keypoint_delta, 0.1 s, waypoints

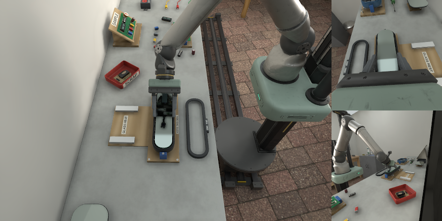R -5 634 452, -2 61 -79, -100 0 2, 58. Camera 709, 0 81 59, 100 0 0

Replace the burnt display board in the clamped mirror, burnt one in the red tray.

R499501500512499500490499500
